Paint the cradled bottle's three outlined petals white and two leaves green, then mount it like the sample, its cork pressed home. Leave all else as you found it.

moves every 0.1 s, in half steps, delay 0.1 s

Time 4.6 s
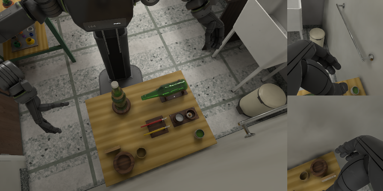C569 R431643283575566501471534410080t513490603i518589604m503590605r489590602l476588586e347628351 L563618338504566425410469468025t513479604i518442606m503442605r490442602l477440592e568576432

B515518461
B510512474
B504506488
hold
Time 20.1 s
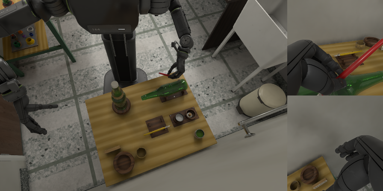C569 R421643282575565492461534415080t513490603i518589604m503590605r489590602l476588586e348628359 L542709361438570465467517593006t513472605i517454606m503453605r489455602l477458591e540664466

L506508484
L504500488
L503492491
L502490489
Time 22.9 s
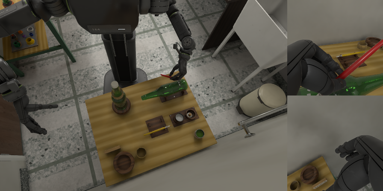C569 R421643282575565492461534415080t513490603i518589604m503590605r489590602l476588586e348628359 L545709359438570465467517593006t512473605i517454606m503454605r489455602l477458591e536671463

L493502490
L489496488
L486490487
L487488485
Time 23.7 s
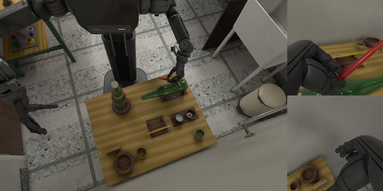C569 R421643282575565492461534415080t513490603i518589604m503590605r489590602l476588586e348628359 L541710355437570465468517593007t513473605i517454606m503454605r489455602l477458591e537673460

L506494520
L515504529
L520516530
L523522526
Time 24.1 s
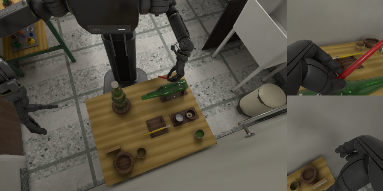C569 R421643282575565492461534415080t513490603i518589604m503590605r489590602l476588586e348628359 L542709357437570465467517593006t512473605i517454606m503454605r489455602l477458591e537671462

L518518512
L509510499
L499500488
L494492487
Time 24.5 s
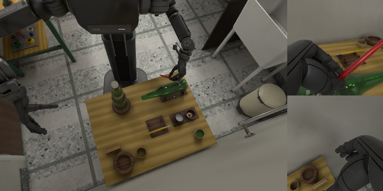C569 R422643282575565492461534415080t513490603i518589604m503590605r489590602l476588586e348628359 L545712359437570465467517593006t512473605i517454606m503454605r489455602l477458591e536671462

L490488485
L487488485
L485490481
L485490481
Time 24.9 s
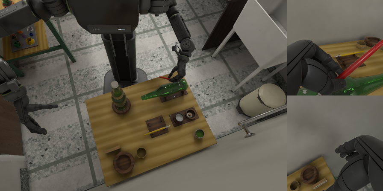C569 R422643282575565492461534415080t513490603i518589604m503590605r489590602l476588586e348628359 L543710356437570465467517593007t512473605i517454606m503454605r489455602l477458591e537672461

L489488491
L497486502
L514486510
L530490511
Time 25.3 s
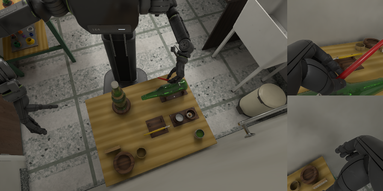C569 R422643282575565492461534415080t513490603i518589604m503590605r489590602l476588586e348628359 L541708354437570465468517593006t512473605i517454606m503454605r489455602l477458591e538672460

L540498509
L541504506
L526508502
L509510499
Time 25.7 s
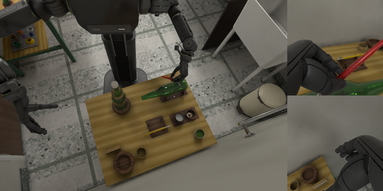C569 R422643282575565492461534415080t513490603i518589604m503590605r489590602l476588586e348628359 L547708355437570465468517593006t512473605i517454606m503454605r489455602l477458591e540671460

L492508498
L483504497
L479500498
L477498494
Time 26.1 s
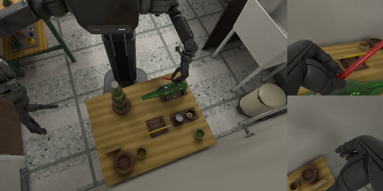C569 R422643282575565492461534415080t513490603i518589604m503590605r489590602l476588586e348628359 L547709355437570465468517593007t512473605i517454606m503454605r489455602l477458591e540672460

L475498493
L476498490
L485492496
L492486503
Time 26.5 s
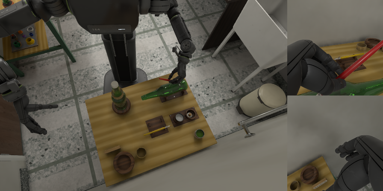C569 R422643282575565492461534415080t513490603i518589604m503590605r489590602l476588586e348628359 L543709353437570465467517593007t512473605i517454606m503454605r489455602l477458591e539673460

L500488507
L501492504
hold
hold
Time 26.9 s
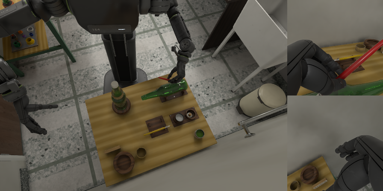C569 R422643282575565492461534415080t513490603i518589604m503590605r489590602l476588586e348628359 L542707354437570465467517593007t512473605i517454606m503454605r489455602l477458591e539672460

hold
L513500505
L527500511
L538502513
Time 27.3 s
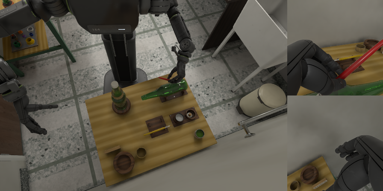C569 R421643282575565492461534415080t513490603i518589604m503590605r489590602l476588586e348628359 L542707354437570465468517593007t512473605i517454606m503454605r489455602l477458591e540672460

L537506511
L523510506
L507510500
L494506495
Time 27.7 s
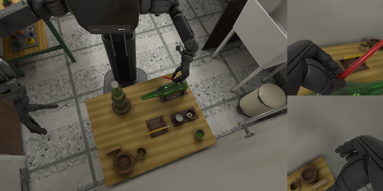C569 R422643282575565492461534415080t513490603i518589604m503590605r489590602l476588586e348628359 L548708355437570465468517593007t512473605i517454606m503454605r489455602l477458591e541672460

L485502493
L480498492
L477498492
L475498493t499487496i500509496m500501500r500501500
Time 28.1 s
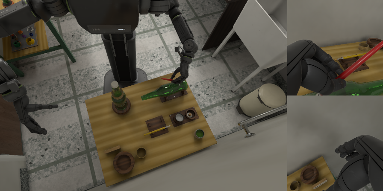C569 R422643282575565492461534415080t513490603i518589604m503590605r489590602l476588586e348628359 L546709354437570465468517593007t512473605i517454606m503454605r489455602l477458591e541673459

L475498495
L483492500
L495486503
L514488495
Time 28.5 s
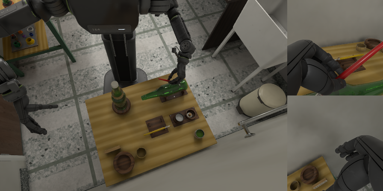C569 R422643282575565492461534415080t513490603i518589604m503590605r489590602l476588586e348628359 L542708353437570465467517593007t512473605i518454606m503453606r489454603l477458591e540673459

L529492485
L536502478
L537510479
L522512490
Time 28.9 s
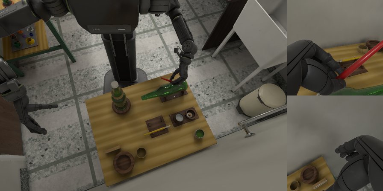C569 R421643282575565492461534415080t513490603i518589604m503590605r489590602l476588586e348628359 L545707350437570465468517593007t512473605i518454606m503453606r489454603l477458591e543673457

L507510500
L491504508
L484500511
L479498512
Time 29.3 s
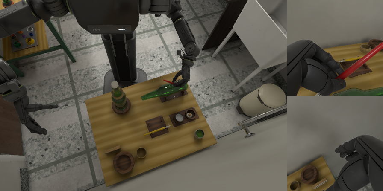C569 R422643282575565492461534415080t513490603i518589604m503590605r489590602l476588586e348628359 L548709349437570465468517593007t512473605i518454606m503453606r489454603l477458591e544675455

L478498510t501487496i499508497r501504498
L475498510
L474498508
L483492507
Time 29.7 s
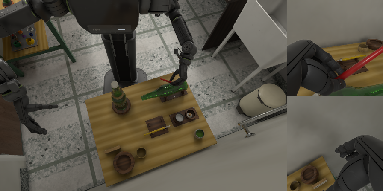C569 R422643282575565492461534415080t513490603i518589604m503590605r489590602l476588586e348628359 L544709351438570465468517593007t511473605i518455606m503453606r489453603l477458591e542674457

L495486503t502487496r500502499
L513488498
L526494489
L536504485
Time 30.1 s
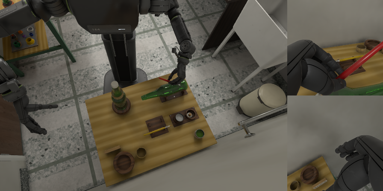C569 R421643282575565492461534415080t513490603i518589604m503590605r489590602l476588586e348628359 L542707351438570465468517593007t512473605i518454606m503453606r489454602l477458591e541673458

L536512485
L522514492
L506510501
L491504504
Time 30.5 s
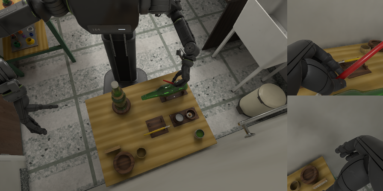C569 R422643282575565492461534415080t513490603i518589604m503590605r489590602l476588586e348628359 L548708349437570465468517593007t512473605i518454606m503453606r489454602l477458591e545675455

L483500507
L478496508
L477496509
L475498513
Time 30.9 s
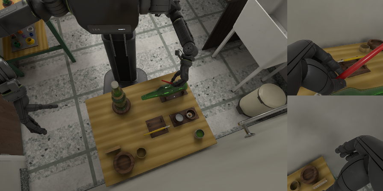C569 R422643282575565492461534415080t513490603i518589604m503590605r489590602l476588586e348628359 L546709349437570465468517593007t512473605i518454606m503453606r489454602l477458591e544675456

L476498514
L485492510
L495484506i499507497m501502498
L499482503
